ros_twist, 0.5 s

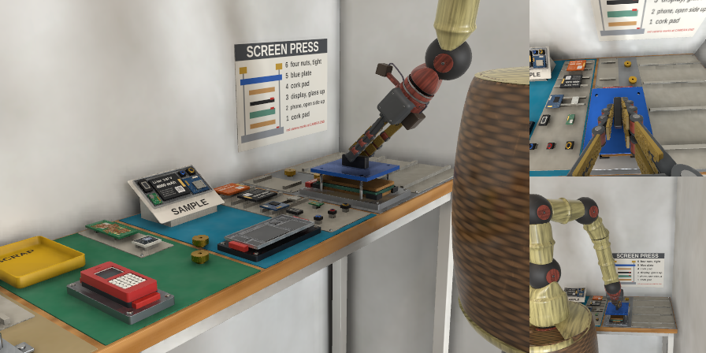R 514 -247 93, 69 -4 -72, -6 -100 0, 15. Base. Camera -94 852 366, 60 -76 -25, -79 -61 -2

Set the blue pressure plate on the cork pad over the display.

twist: {linear: {x: 0.001, y: 0.000, z: -0.022}, angular: {x: 0.00, y: 0.00, z: 0.00}}
gripper: {position: 0.000}
cmd_vel: {linear: {x: 0.000, y: 0.000}, angular: {z: 0.000}}
